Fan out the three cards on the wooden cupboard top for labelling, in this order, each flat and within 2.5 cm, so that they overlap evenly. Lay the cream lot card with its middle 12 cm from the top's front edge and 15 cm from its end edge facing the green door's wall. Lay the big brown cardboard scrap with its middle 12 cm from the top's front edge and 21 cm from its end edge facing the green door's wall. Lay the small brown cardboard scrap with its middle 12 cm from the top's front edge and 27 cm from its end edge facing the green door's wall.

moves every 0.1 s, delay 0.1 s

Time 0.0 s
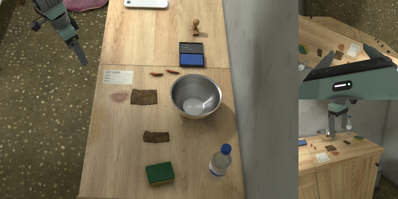C556 R437745467521598496447515583110e387682512

hold
B499499501
B496496505
B493491511
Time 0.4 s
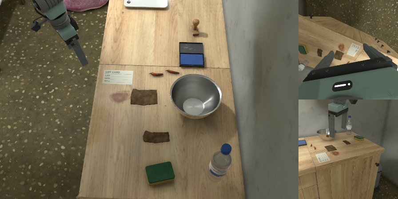C556 R437745467521598496447515583110e387682512

B489487517
B486482522
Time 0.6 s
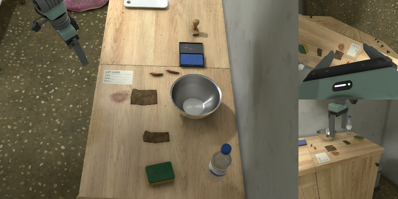C556 R437745467522598496446515583110e386682511

B482478526
B479474531
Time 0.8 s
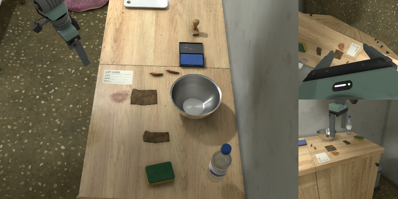C556 R438745466522598497443515581110e386682509

B477471536
B474467541
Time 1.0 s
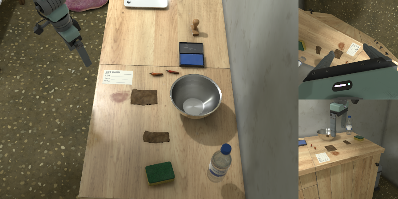C556 R439745465522598498439515578110e385682505

B471463545
B468459549
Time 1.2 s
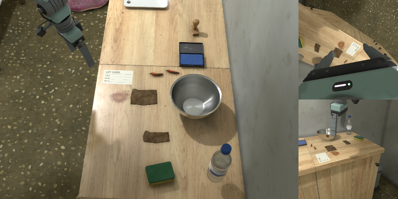C556 R441745464522598499435515574110e385682501

B467456553
B465453557
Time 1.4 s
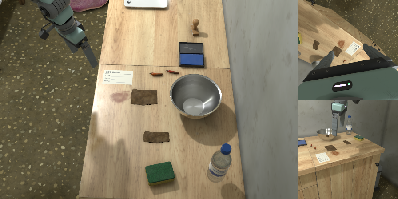C556 R444745463522598501429515569110e385682496

B463450559
B461448562
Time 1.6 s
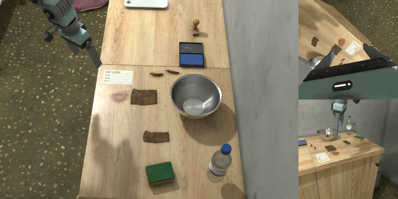C556 R447745463522598503424515563110e385682489

B459446564
B458445566
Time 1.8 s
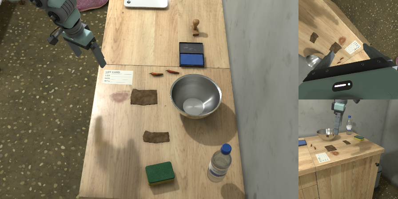C556 R450745461521598505418515555110e386682483

B458443568
B458442569
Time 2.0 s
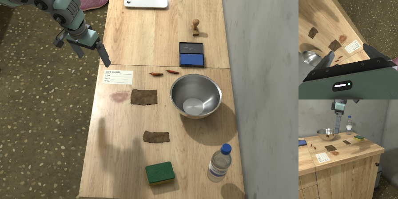C556 R453745461521598507413515547110e388682475

B457441570
B456441570
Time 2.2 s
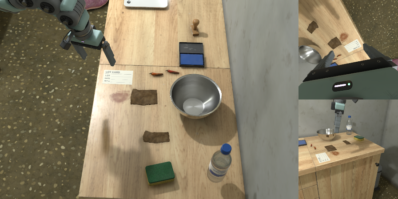C556 R457745461520598509408515537110e390682468

B456442570
B457442570
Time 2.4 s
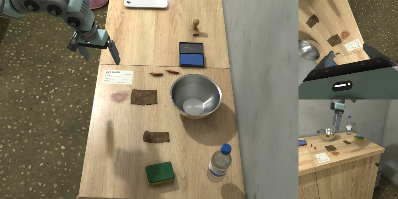C556 R461745461519598511405515527110e394682461

B458442569
B458444567
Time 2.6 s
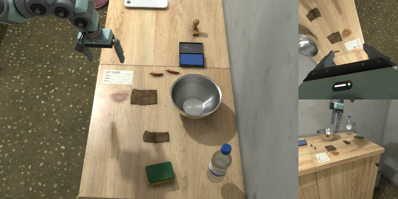C556 R464745462518598513403515516110e398682455

B459446565
B460447563
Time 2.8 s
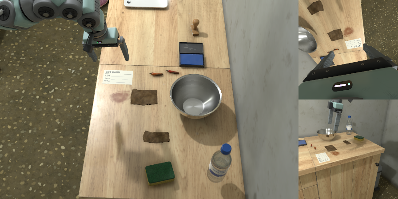C556 R468745463516598515401515506110e402682449

B462449561
B463452558
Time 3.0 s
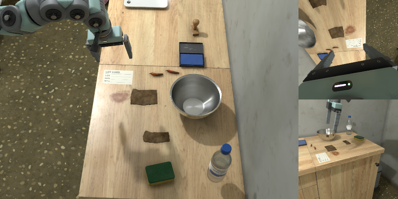C556 R471745464515598516401515497110e407682444

B465455555
B468457552
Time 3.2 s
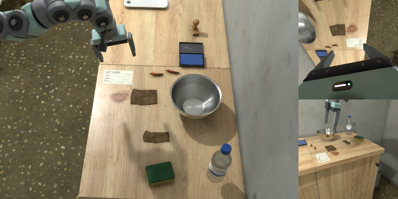C556 R474745466513598518402515488110e412682440

B470460548
B472464543
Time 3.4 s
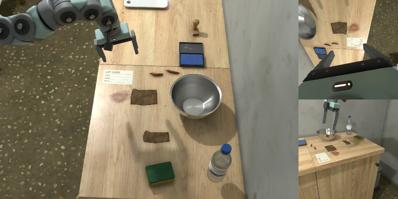C556 R476745467512598518403515480110e417682437

B475469538
B478473534
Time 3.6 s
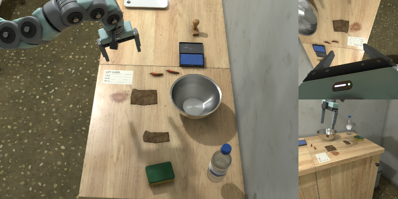C556 R478745469510598519405515473110e421682434

B481476530
B484480525
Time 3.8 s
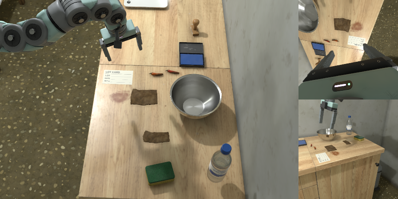C556 R480745470509598520406515468110e424682432

B487484519
B491489514
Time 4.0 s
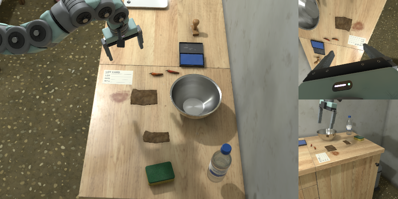C556 R481745471509598520408515464110e427682431

B494493508
hold
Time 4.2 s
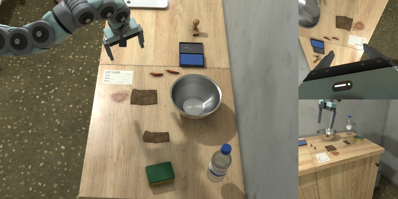C556 R481745471508598520409515462110e428682430

hold
hold
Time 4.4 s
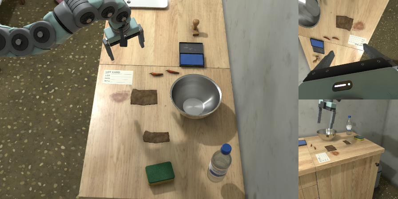C556 R481745471508598520409515462110e429682430

hold
hold
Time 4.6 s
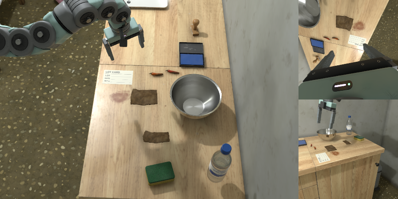C556 R481745472508598520409515462110e429682430

R500502501500499500500
R499506502498497499500
R499512504497494497500
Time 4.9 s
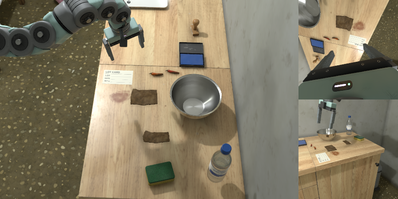C556 R481745472508598521409515462110e429682430

R498517507495490496500
R497522509494487495500
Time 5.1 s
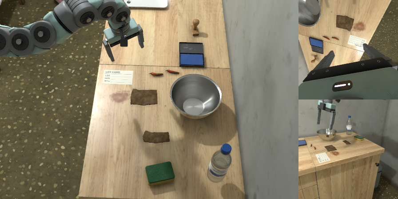C556 R481747473509598519411516457110e428683431

R496526513493484493500
R496528515492482491500
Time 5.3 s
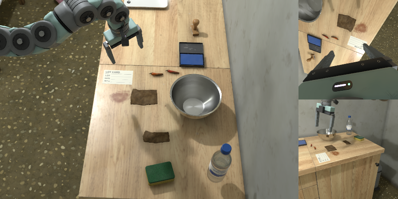C556 R481752475511598516416517449110e427686434

R496526521492480490500
R495523524492478489500
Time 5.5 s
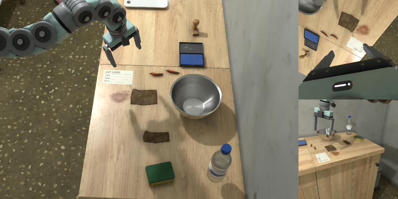C556 R480758478515598511425518437110e424690438

R493520526492477487500e474549528
R493515528493477486500e467554531
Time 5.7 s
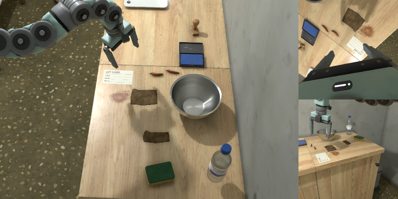C556 R479763482520598508437519425110e421694442

R496503533494477483500e461546534
R495498532493477482500e458535532
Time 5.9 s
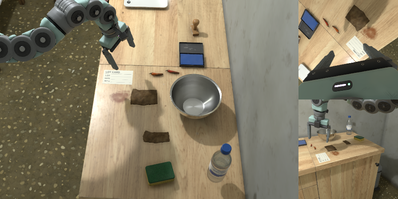C556 R477768486526596506450519415110e416704447

R492496522493481484500e459526524
R492493512493485486500e460521519
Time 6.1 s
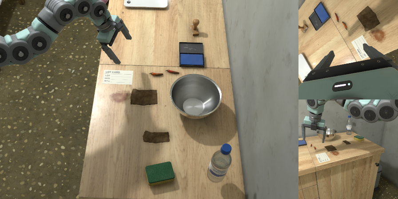C556 R476767494537592507469520407110e408711454

R493487508494488486500e461516518
R493486500493491488500e463512516
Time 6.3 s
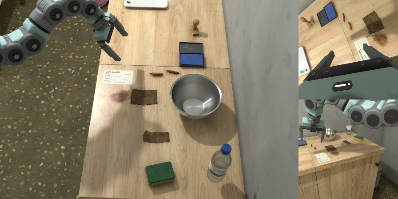C556 R474765497546589508481518403110e400716458

R493484493493493489500e464509514
R494484488493495491500e467506513
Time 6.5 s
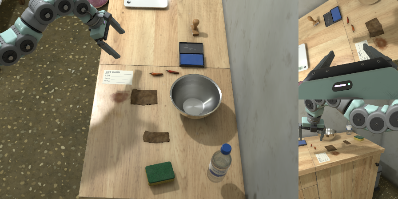C556 R473762497553585507489515402110e392718462

R493487483493497493500e471503512
R494489481493499494500e475502508
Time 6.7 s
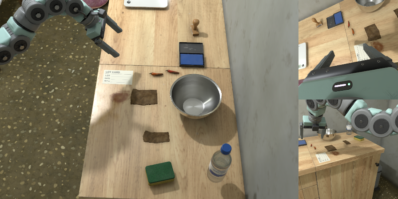C556 R471758495558581505494510401110e385719464

R494492480493500495500e480501506
R495493483495501497500e485500505
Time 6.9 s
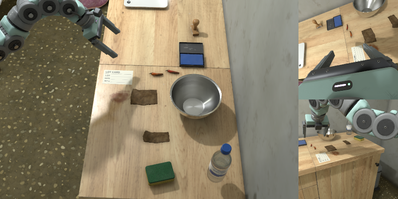C556 R470756491562579502496506400110e379720466

R497495487496501498500e490499504
R498498492e494500503
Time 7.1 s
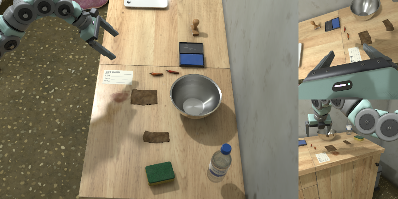C556 R469754487563577499495502400110e376720467

R499499497
hold
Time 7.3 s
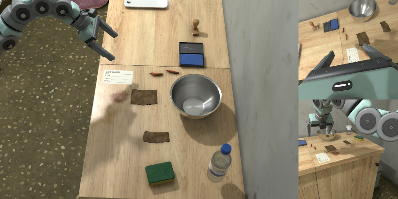C556 R468754485564577497495500400110e374719468

hold
hold
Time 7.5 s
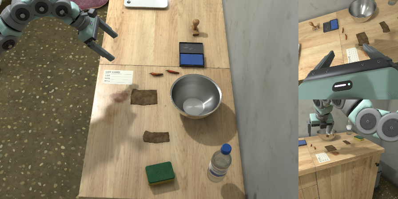C556 R468753485564577497495500400110e374720468

R501510501500500500460
R502520502500500500460
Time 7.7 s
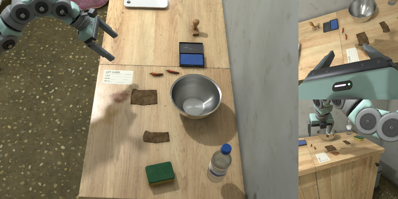C556 R468754485564577497495500400110e374720468

R503529503500500500460
R504536504
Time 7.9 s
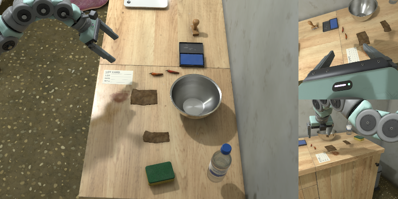C556 R469757485564577497495500400110e374721468

R504539505500499500460
R503539504500499500460
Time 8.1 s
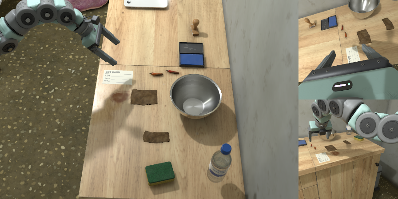C556 R470765486564577496495500400096e374723468

R503539505501499500460
R504539505501499500460
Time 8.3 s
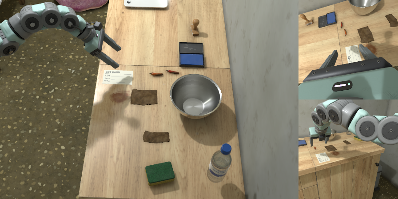C556 R471773487564577496495499400078e374726467

R503537504501499500460
R503533504501499500460
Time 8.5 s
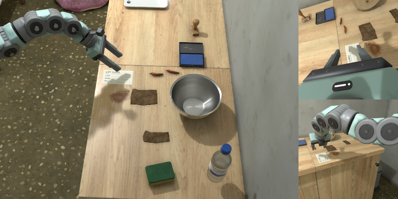C556 R472781488564577496495499400060e375728467

R502525503501499500460
R502519502501500500460
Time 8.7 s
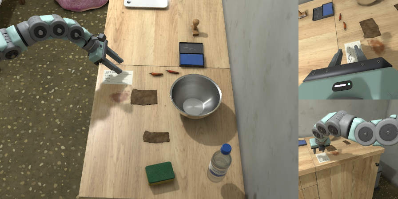C556 R473789488564577497496499400042e376730466

R501515501501500500467
R500513501
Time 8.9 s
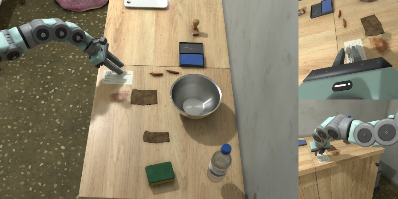C556 R473793489564577497495500400024e376731466

R499508500
hold
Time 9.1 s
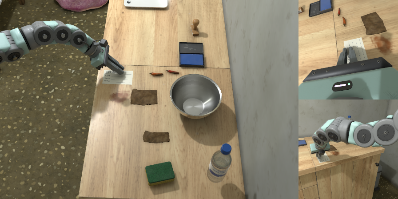C556 R473796489564577497496500400006e377732466

hold
R495502495
